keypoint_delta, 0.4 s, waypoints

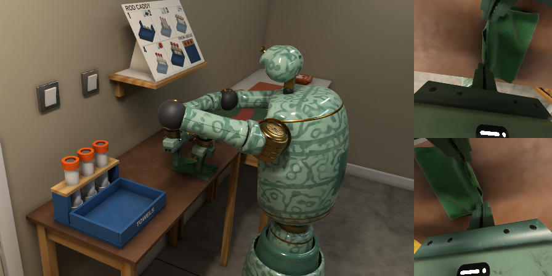R -72 755 1378, 12 99 -1, -43 5 -90, 4. L 21 755 1345, -9 99 14, 43 -9 90, 3. Base. Camera 805, 3 42 91, 100 -7 0

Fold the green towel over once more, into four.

R517480524474502509470501501 L525482515474494509469493501 B500500500
